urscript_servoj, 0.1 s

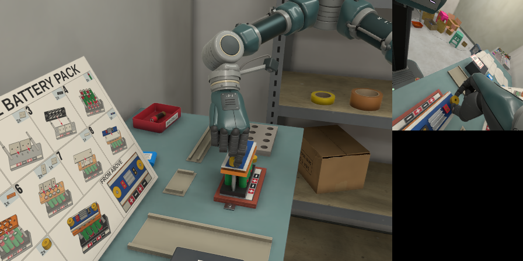R joints 112 40 -115 102 140 -62 -73, 450 -40 104, 0 -1 -100, -43 90 -1, 8, tips 14 30 124, 15 62 125, 7 44 66, -10 40 59, -21 40 53. Torso joints 627. Base. Camera 289 666 517, 30 -85 -44, -94 -33 0
servoj([1.9547, 0.7020, -2.0128, 1.7753, 2.4432, -1.0736, -1.2679])
rq_move(235)
set_thumb([0.014, 0.030, 0.124])
set_index([0.015, 0.062, 0.125])
set_middle([0.007, 0.044, 0.066])
set_ring([-0.010, 0.040, 0.059])
set_little([-0.021, 0.040, 0.053])
set_torso([0.627])
set_base([0.000, 0.000, 0.0000])

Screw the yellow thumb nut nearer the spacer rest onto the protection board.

servoj([2.1247, 0.7711, -2.1939, 1.9742, 2.2996, -0.7068, -0.7555])
rq_move(255)
set_thumb([0.016, 0.044, 0.120])
set_index([0.018, 0.049, 0.121])
set_middle([0.007, 0.044, 0.063])
set_ring([-0.010, 0.041, 0.057])
set_little([-0.021, 0.040, 0.052])
set_base([0.000, 0.000, -0.0001])
